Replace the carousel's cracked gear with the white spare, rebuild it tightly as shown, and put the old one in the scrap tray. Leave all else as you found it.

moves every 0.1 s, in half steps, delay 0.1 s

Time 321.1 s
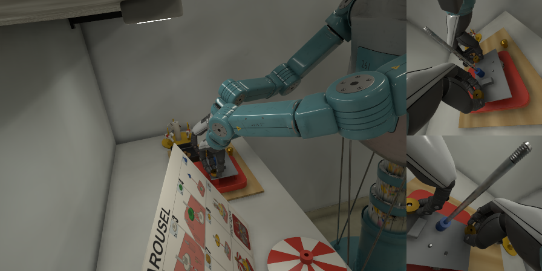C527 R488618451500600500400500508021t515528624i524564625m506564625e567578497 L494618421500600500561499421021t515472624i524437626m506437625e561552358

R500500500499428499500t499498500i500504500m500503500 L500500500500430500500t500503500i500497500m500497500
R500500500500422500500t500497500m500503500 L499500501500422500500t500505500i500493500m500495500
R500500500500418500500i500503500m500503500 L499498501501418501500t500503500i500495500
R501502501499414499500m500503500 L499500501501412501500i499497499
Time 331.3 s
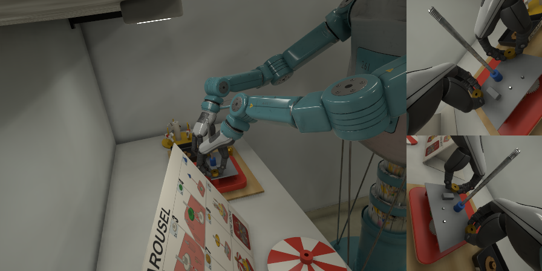C527 R488618451500600501424501435018t515531624i524563625m506564625e564572508 L494618421500600499599500487017t516469624i524438625m506436625e561554360

R500500500500580500500 L500500500501580499500
R500500500500574500500 L499500499503572500500
R500500500500570500500 L499500499501568501500
R500500500500568500500 L497500500500566500500
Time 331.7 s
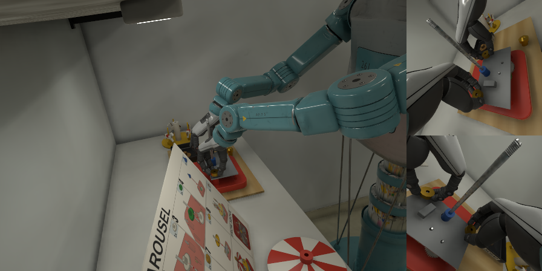C527 R488618451500600500401500487018t515530624i524563625m506563625e567578502 L494618421501600500576499435017t516469624i524438625m506436625e560550355

R500500500500548500500 L499500501500548500500t498488496
L500500500501522501500
R500500500501504499500
Lt498488497i499504499m500504499
